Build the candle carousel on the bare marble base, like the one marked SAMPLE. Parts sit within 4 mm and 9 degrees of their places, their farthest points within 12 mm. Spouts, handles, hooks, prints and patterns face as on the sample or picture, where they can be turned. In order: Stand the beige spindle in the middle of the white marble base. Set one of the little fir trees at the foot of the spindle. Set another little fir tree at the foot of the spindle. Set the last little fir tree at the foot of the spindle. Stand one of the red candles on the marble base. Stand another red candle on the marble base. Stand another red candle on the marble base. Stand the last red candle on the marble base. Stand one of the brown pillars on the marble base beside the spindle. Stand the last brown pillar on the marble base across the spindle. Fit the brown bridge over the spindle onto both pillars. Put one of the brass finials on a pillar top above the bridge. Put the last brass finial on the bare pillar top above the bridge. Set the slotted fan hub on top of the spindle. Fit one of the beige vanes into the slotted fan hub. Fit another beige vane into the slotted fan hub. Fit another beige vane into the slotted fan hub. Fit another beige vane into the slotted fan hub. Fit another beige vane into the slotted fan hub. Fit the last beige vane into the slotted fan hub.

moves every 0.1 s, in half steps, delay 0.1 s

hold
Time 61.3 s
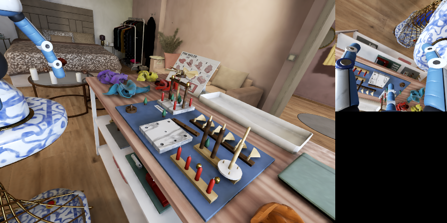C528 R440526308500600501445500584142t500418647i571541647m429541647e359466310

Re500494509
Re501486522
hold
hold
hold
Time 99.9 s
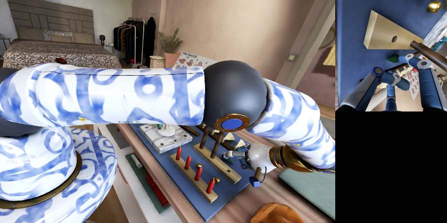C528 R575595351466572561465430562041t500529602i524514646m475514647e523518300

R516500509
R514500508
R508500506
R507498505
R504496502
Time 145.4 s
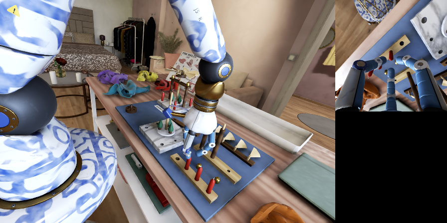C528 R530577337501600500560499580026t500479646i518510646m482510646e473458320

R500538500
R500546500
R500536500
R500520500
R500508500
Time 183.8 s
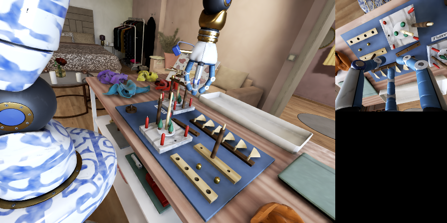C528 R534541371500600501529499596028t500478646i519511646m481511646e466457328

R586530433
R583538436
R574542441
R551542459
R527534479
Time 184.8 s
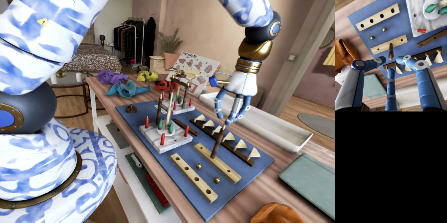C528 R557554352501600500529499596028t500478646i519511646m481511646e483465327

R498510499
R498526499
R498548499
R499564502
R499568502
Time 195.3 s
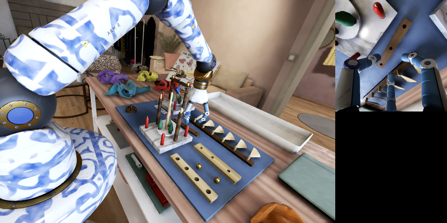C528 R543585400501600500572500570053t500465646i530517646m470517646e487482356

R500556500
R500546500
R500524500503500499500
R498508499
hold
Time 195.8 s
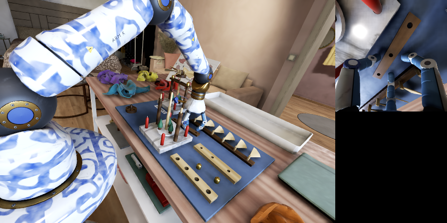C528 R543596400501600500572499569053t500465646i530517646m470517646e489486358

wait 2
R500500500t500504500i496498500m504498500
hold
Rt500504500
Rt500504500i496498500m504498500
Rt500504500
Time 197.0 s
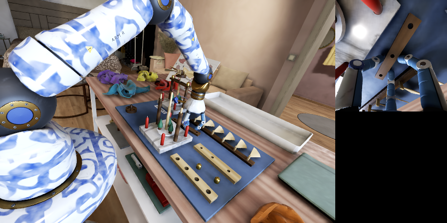C528 R543595400501600501572499569037t500473647i522513646m477513646e489486358

Rt500501499m504498500
Ri496498500m504497500
Rt500500499i501500499m505496499
hold
Rt500501500m505497500
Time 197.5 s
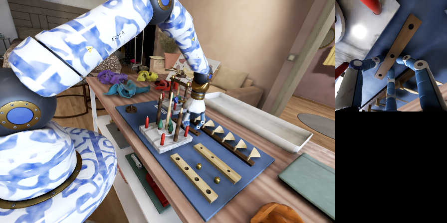C528 R543595400501600501572499569032t500473647i519511647m481512647e489486358

Ri501500500m505497500
Rm505496500
Rm506496499
Rm507495499
Rt500503499i499499500m504497498
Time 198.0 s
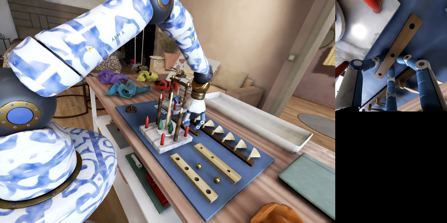C528 R543595400502600501572498569031t500473647i521512646m483511648e489486358

Rt500506498i494497498m508494496
Rt500508497i493496497m509494494
Rm508494496
Rt500507498i497497499m505494497
Ri499497499
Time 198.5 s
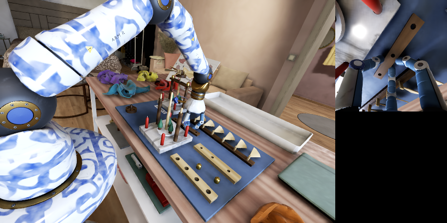C528 R543596400501600501572499569025t500474646i516511645m488510646e489486358

Rm502493498
hold
R500496500i500496500
R500488500
R495464496
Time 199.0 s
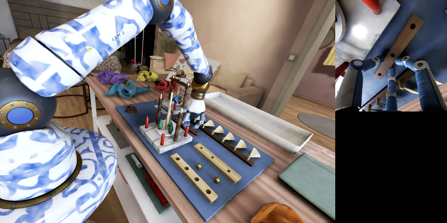C528 R543595400501600501572499569025t500473647i516510645m488509646e489486358

R488432488500504500500
R480408480500506500500i500497499m501493498
R471398472499506502500
R466396468497508501500
R463396464497508501500
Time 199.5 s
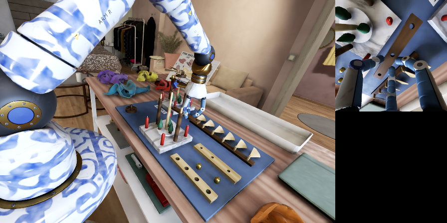C528 R538574395501600501575499566024t500473647i516510645m488509646e482475352

R460398461499508502500
R457400459499508502500t500508497i501496499
R455404459497508501500
R455412459497508501500
R463436464
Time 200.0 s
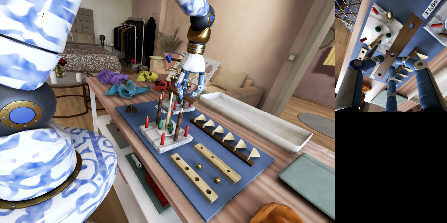C528 R526548385501600501580498560025t500473647i517509645m488509646e467460338

R474472474499504502500
R487496485
R495502496
hold
hold
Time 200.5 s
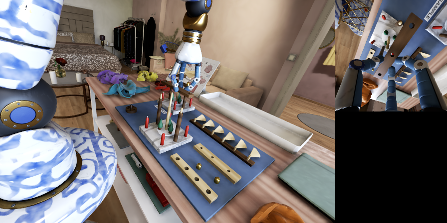C528 R521543381501600501581499558025t500473647i517509645m488509646e461456331

hold
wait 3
R497500497499500502500
R492502494
R487504490498502504500
R485506489498502506500
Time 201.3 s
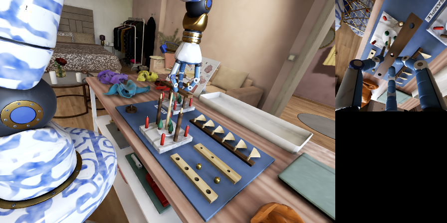C528 R520543380500600500581500558025t500473647i517509645m488509646e461456331

R491508492499502506500
R497510497
R500512500
R500516500
R500518500
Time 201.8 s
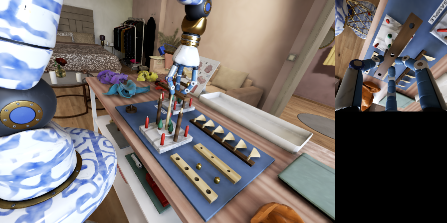C528 R518546379496600500582503557025t500473647i517509645m488509646e461456331

R500522500
R500524500
R500526500
R500520500
R500514500
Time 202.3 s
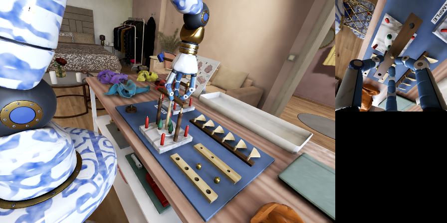C528 R518552379496600500582503557025t500473647i517509645m488509646e462457332

R500512500
R500512500
R501512498
R501512498
R500512500
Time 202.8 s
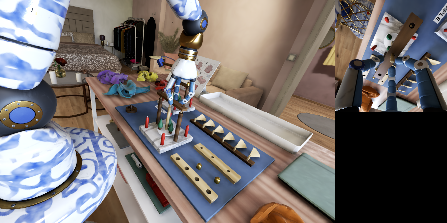C528 R518555379496600500582503557025t500473647i517509645m488509646e463457333

R500510500
hold
hold
Rt500507498i496499499m505495498
hold
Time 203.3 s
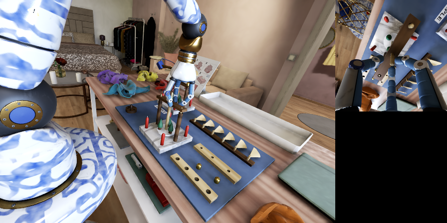C528 R518557379496600500582503557024t500473647i517509645m488509646e464458334

Rt500506498i497499499m503496498
Rt500502499i501499500m500498499
R500500500t500499500i503500500m498500500
Rt500498500i504500500m498500500
Rt500498500i504501500m497500500
Rt500498500i504501501m497501500
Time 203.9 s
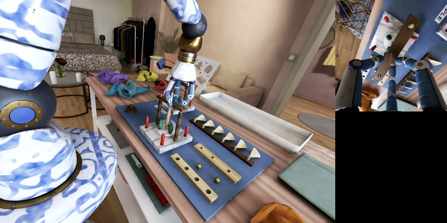C528 R518557379496600500582503557026t500471647i516509644m489510646e464458334

Rt500495500i506503501m492503500
Rt500490500i511507502m480509501
Rt500486500i515510502m478510501
Rt500486500i516510501m480510501
Rt500492499
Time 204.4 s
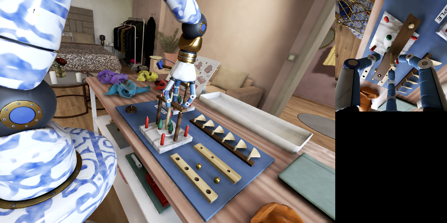C528 R518557379496600500582503557052t500461647i527515646m473516647e464458334

Rt500498500
R500498500t500501500
R500494500
R500488500
R498480499499500497500
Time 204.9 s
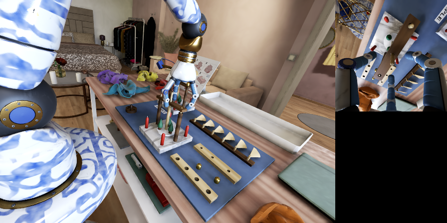C528 R518557379496600500582503557074t500455647i539522646m461522647e464458334

R494472499
R478474499502500496500
R466482498502500496500
R460494498
R466502498501500498500
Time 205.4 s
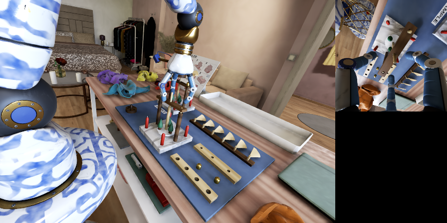C528 R514551378499600500582501557074t500455647i539522646m461523647e459455330

R478506501501500498500
R487506501
R494510499
R498514499
R500516500
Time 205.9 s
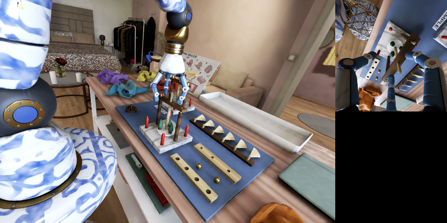C528 R509553378500600500582500557074t500455647i539522646m461523647e456454328

R500516500
R500516500
R500522500500500500500
R500524500
R500522500
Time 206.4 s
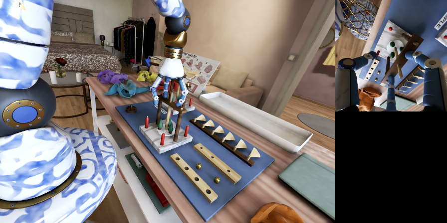C528 R509556378502600500582499557073t500455647i539522646m461522646e457454329

hold
hold
R498510499i501501502m499501502
R498502499m499502502
R500496500i501501502
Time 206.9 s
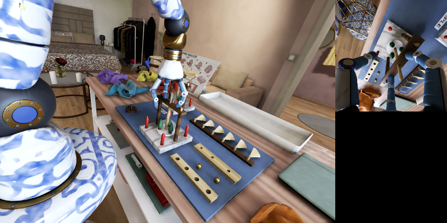C528 R509557378502600501582498557074t500455647i538522646m461522646e457454329

R500494500
R500494500
Rm501499500
Ri500499499m501499499
hold
hold
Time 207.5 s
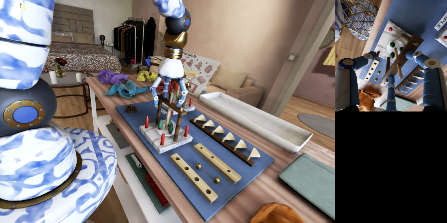C528 R509556378501600500582499557074t500455647i539523647m461523647e457454329

R499486497t500506500i495497500m505497500
R498474490t500511500i490495500m509494500
R491474461500494500500t500512500i489494500m510494500
R487484429500488500500t500513500i489494500m511494500
R506502407500484500500t500513500i489494500m511494500
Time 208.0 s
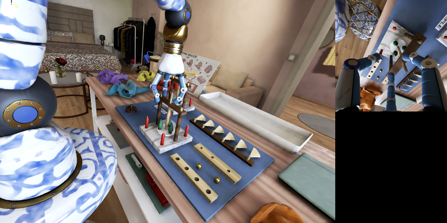C528 R507552373501600500580499559054t500466647i530517647m469518647e454453325

R530522402499482502500t500508500
R551536407497480501500t500505498i494497498m506497498
R564542414498480499500t500503500i498499500m502499500
R572546425500480500500t500502499i498499499m502499499
R578548431500480500500t500504499i495497499m505497499
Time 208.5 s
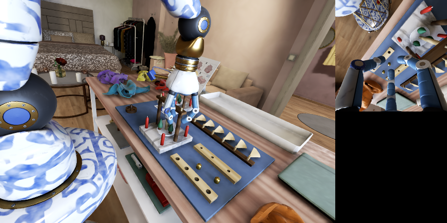C528 R517559349500600501569499572032t500477646i521512646m479512646e454452319

R584552438498478499500t500499500i501500500m499500500
R588552444499478497500t500502499i497498499m503498499
R591554452501480498500t500499501i500500501m500500501
R592556459501482498500t500501500i498499500m503498500
R585560469499484497500t500503499i495497498m505497498
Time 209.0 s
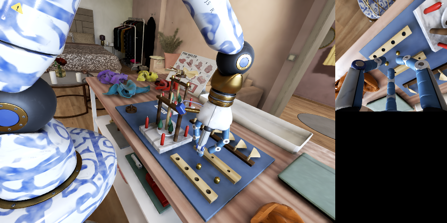C528 R540573333500600501554500584027t500479646i519511646m481511646e474459324

R575558478499486497500t500499500i501501500m499500500
R551548487501490498500t500499501i502501501m498501501
R528534495501494498500i503502502
R511518500
Re500504509
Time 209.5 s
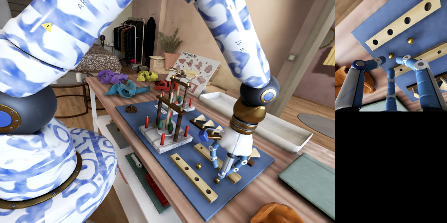C528 R554585328500600500545500589028t500478647i519511646m481511646e491469326

hold
hold
hold
R500510500500498500500
R499522502
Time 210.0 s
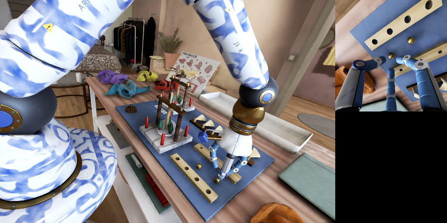C528 R554585328501600500545500589028t500478647i519511647m481511647e491470327

R499538502
R499546502
R500536500
R500518500
R500506500
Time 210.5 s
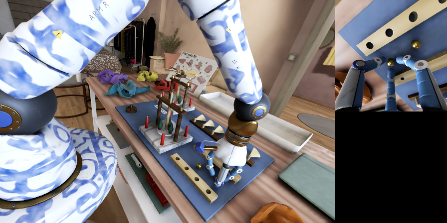C528 R554594328500600500545500589028t500478647i519511647m481511647e496474328

R500502500
hold
hold
Rt500503500i497498500m502499500
Rt500505500i495497500m504498500
Rt500505500
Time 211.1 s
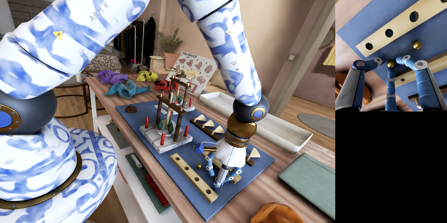C528 R554595328500600500545500589026t500479647i518511647m482510647e496474328

Rt500505500i495497500m504498500
Rt500505500i495497500m504497500
Rt500505500i495497500m504497500
Rt500501500i495497500m505497500
Rt500504498i495497497m505498497
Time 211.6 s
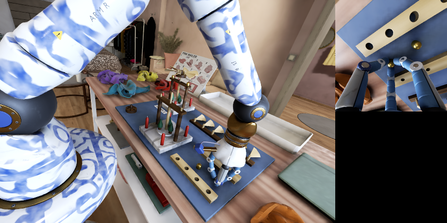C528 R554595328500600500545500589014t500486647i512507648m486508647e496474328

R500500500498500499500t500509495i489494493m511494493
Rt500514493i484491489m516491490
Rt500513493i484491489m516491490
hold
hold
